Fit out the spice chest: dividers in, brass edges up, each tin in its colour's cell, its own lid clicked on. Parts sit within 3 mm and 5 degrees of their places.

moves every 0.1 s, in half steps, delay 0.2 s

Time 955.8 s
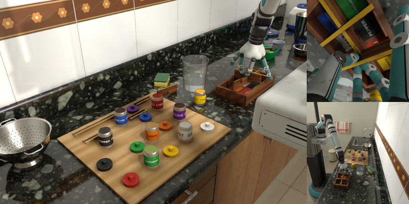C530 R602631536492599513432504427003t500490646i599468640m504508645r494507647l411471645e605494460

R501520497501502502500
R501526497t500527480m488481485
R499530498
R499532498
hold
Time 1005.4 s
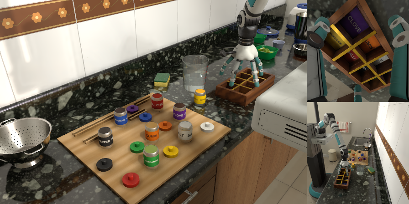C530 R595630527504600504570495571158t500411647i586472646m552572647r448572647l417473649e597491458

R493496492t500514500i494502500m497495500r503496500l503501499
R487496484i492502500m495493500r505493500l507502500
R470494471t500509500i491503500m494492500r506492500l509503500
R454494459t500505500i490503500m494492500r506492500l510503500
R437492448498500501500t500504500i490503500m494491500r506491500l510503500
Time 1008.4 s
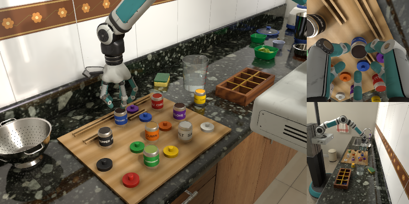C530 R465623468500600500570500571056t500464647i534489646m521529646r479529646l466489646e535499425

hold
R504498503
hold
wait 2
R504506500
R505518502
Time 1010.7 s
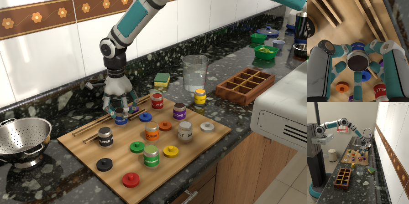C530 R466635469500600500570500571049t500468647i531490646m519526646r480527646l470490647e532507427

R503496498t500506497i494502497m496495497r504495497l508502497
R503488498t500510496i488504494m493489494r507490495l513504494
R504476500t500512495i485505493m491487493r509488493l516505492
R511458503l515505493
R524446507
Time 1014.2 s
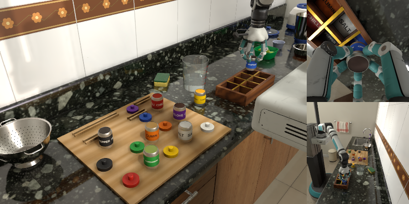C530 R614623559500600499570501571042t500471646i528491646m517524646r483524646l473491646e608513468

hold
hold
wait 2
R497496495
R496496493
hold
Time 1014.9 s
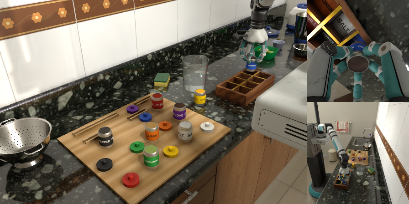C530 R614624559500600500570500571042t500471646i528491646m517524646r483524646l473491646e608514468

hold
R501496497
hold
R501500497t500508497i489503495m494489495r506492496l511504495
R500510496t500507498i491502497m496491497r505494498l508503497
R502522495t500505498i493501497m496493497r504495498l507503497
R501534493501500502500i494501498m497494498r503496499l506502498
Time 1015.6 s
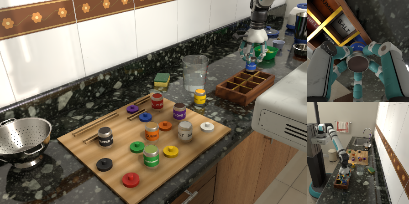C530 R614625559500600500570500571043t500471647i528491646m518524646r483524646l472491646e608515468

R501538493t500504498i495501498m497495497r502496498l505501498
R502534495m497495498r502497499l504501498
R501524497t500503499i496501498m497496498
R499514498r501498499
R499506498l504501499
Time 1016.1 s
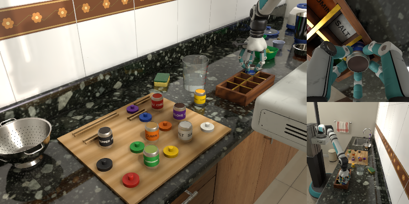C530 R614634558499600500570501571044t500470646i529490646m518524646r483524646l472491646e609519469

R500502496i496501499m498496499
hold
Ri497501499
Rl503501499
Rt500502499i498501499m499498499r501499499l502501499
R501502497t500501500i499500500m500499500r500499500l501500500
Rt500499500i501500500m500501500r499500500l499500500
Rm500501500r499501500
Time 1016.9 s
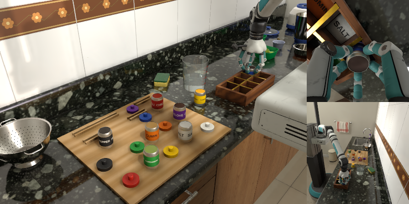C530 R614635558499600500570500571044t500470647i529490646m518525646r482525646l472491646e609521470

R500496496t500499500i501500500m500501500l499499500
R499486498t500499500i501499500m501501500r499502500l498499500
R497474495t500496500i504498500m503503500r498504500l496499500
R493466488i503499500m502503500r498503500
R482464476t500496500l497499500
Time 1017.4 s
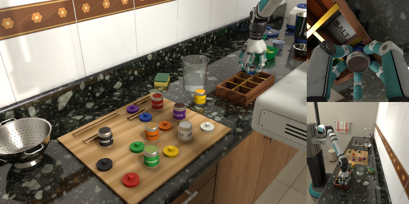C530 R614635558499600500570500571048t500469647i531490646m519526647r481526646l470490647e609521469

R467468457500498500500t500498500i501500500
R452474438
R437478419
R426480408
R422482401
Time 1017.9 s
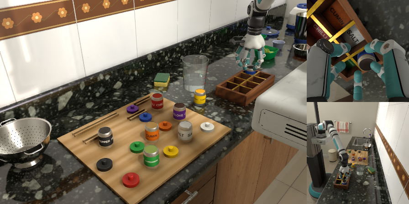C530 R607627549499600501569500572055t500464647i534489647m521529647r479529646l466489647e605505465

R421486399498498501500r499500501
R421488399
R421490399498498501500
R421492399
R421492399500498500500
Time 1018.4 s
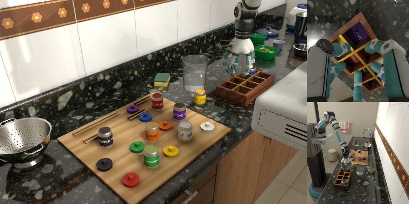C530 R583623520499600501569500573056t500464647i534489647m521529647r479529647l466489647e592482451

R421492399
R421494399498498501500
R421494402
R421494402498498501500
R421496399
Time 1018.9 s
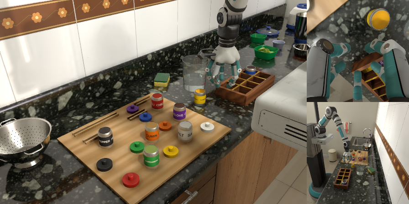C530 R563621495500600501567500574056t500464647i534489647m521529647r478529647l466489647e582474441

R422496401
R422496401498498501500
R422496401
R422496401498498501500
R421498402
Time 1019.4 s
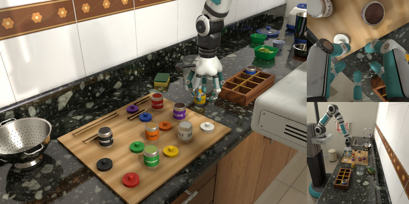C530 R539620465500600500566500575056t500464647i534489647m521529647r478529647l466489647e568468425

R421498402499498503500
R423498403
R423500403498498501500
R422502404
R423502406
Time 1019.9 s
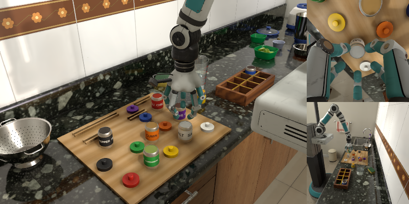C530 R517620438500600501565500576056t500464647i534489647m521529647r478529647l466489647e556467410

R428504412
R441506427498498501500
R457506446
R472506465
R488508482
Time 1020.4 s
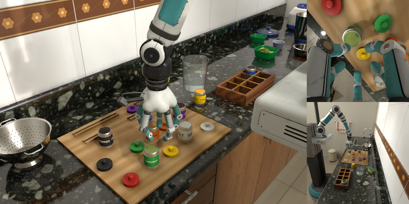C530 R498622414500600500564499577056t500464647i534489647m521529647r478529647l466489647e546471399

R494504494
hold
hold
hold
hold
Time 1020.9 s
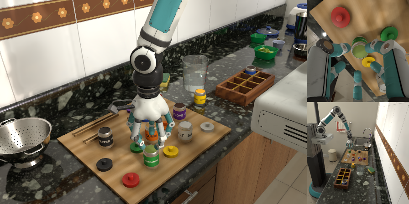C530 R495623411500600500564500577056t500464647i534489647m521529647r478529647l466489647e544472398

R505498502
R506498503
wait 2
R503500501
R503508501
R502518503
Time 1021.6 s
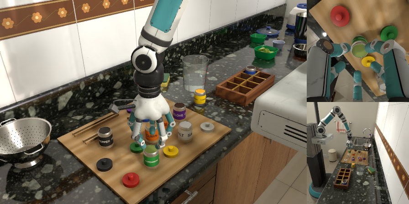C530 R495623411500600500564500577056t500464647i534489647m521529647r478529647l466489647e545472398

R500532504
R500540504
R500536504
R501528502
R503518501
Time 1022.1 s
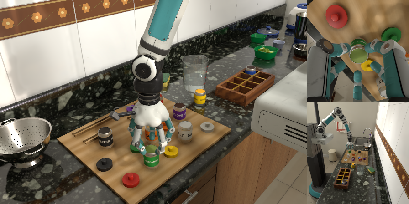C530 R495630412500600500564500577056t500464647i534489647m521529647r478529647l466489647e540477400

R504510500
R503504501
hold
hold
hold
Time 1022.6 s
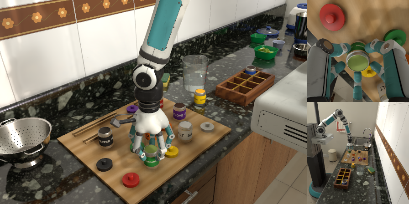C530 R495635412500600500564500577056t500464647i534489647m521529647r478529647l466489647e537481401

Rt500504500i497501500m498497500r503497500l503501500
Rt500506500i494503500m497496500r504495500l505502500
Rm497496500
R502500499t500506500i495502500m497496500r504495500l505502500
Rt500506500i498500500m497496500r504495500l505502500
R504496500t500502499i498500499m499498499r502497499l502500499
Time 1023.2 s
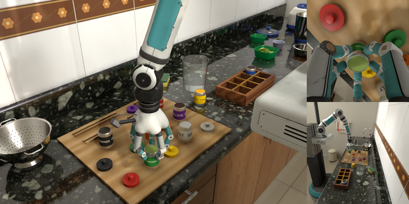C530 R494636412500600500564500577045t500470647i529491647m518525647r482525647l471491647e537481401

R504488500t500505498i492502497m495493497r505492496l507502497
R504478500t500509495i486504494m491489494r509488493l512504494
R511470503t500512495i484506493m490487493r510486492l515505493
R524466507
R546468518500498500500t500511495i485505493
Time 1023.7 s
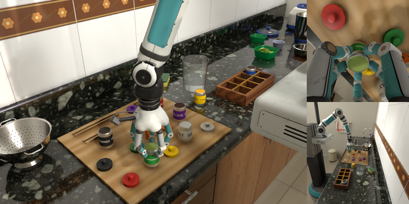C530 R495632412500600500564500577042t500471647i528491646m517524647r483524647l472491646e540478400

R571474529
R591478541500498500500
R605480549500498500500
R612484557500496500500
R615486562502496499500
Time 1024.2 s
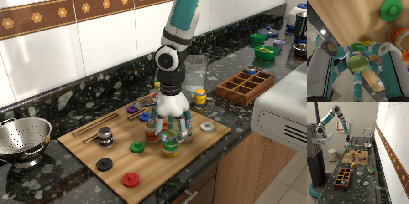C530 R512625420499600500563501578042t500471646i528491646m517524647r483523647l472491646e549470404

R613488568502496499500
R610490571
R608490575502496499500
R605492579501494497500
R603492583
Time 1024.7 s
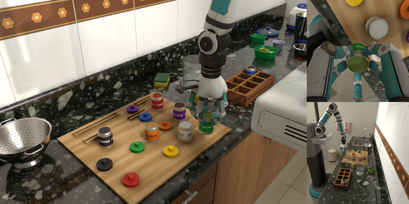C530 R543622438499600500560501580042t500471646i528491646m517524647r483523647l472491646e566464415

R602492585502496499500
R598494590502494499500
R594494592
R593496593501496497500
R590496596501494497500
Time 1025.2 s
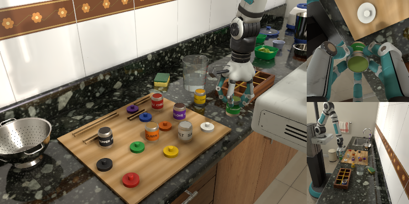C530 R570621461499600500556501583042t500471646i528491646m517524647r483523647l472491646e583463426

R587496600502494499500
R584496602502496499500
R580496604502496499500
R577496606502496499500
R573498608499496498500
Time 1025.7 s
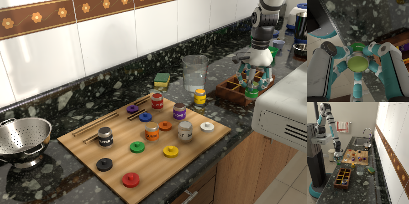C530 R596620491499600500552501585042t500471646i528491646m517524647r483523647l472491646e600470440

R571498607499496498500
R565498610502496499500
R562498612502496499500
R558500612502496499500
R553502608
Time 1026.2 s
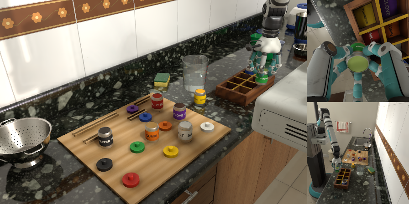C530 R613620519499600499549501587042t500471646i528491646m517524647r483523647l472491646e608480450

R541504594502498499500
R530504575
R517506548503498498500
R508506527
R501502511
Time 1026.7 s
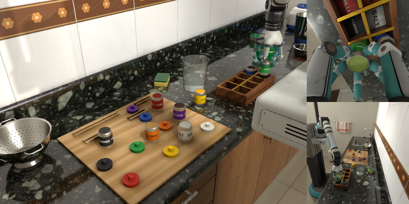C530 R625622546500600499547501588042t500471646i528491646m517524647r483523647l472491646e614501463

hold
hold
R501496497
R501496497501500502500
hold
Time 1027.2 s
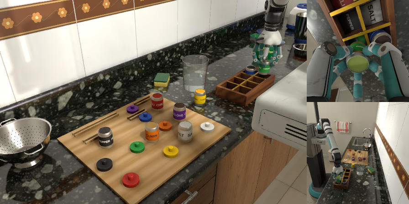C530 R626623547500600500547500588042t500471646i528491646m517524647r483523647l472491646e614503463

hold
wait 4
R500508496t500509496i487505494m492489494r509488493l512503495
R500520496t500507497i490504496m494491496r507490495l509502497
R498532497t500506498i492504497m495493497r506492496l507502498
R498540497t500505498i493503497m496494497r505493496l506502498
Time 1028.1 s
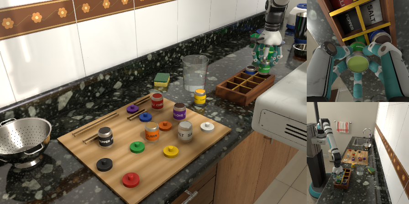C530 R626624547499600500547500588042t500471646i528491646m517524646r483523647l472491646e614503464

R500540496i494503498m497495497r504494497l505502498
R500530496t500504498i495503498m497496498l505501498
R500518496i495502498r504495497l504501498
R501510497r504495498l504501499
Rt500504499i496502498m498496498l503501499
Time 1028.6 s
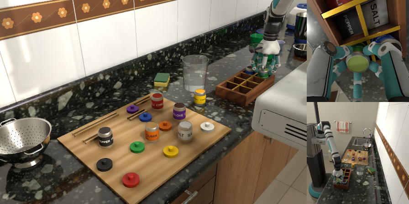C530 R626634547499600500547500588043t500470647i528491647m518524646r482524647l472491647e614510466

Rr503495498
Rt500503499
Rm498496499r503496498
R498500497i497501499m498497499r503497498l502501499
R498502497t500501500i499500500m499499500r501499500l501500500
Rt500499500i501500500m500501500r499500500l499500500
hold
R501498497t500499500i501500500m501501500r499501500l499500500
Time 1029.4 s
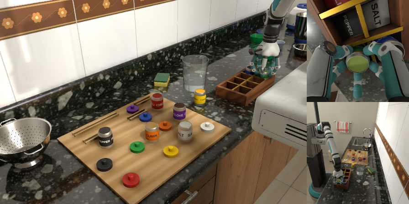C530 R626635547499600500547500588045t500470647i529491646m518525646r482524647l471490647e615511466

R501488497t500499500i501499500l499499500
R500476496t500497500i503499500m502502500r499503500l497499500
R492466490t500495500i504498500m503503500r498504500l496499500
R485464481t500496500m502503500
R467466466
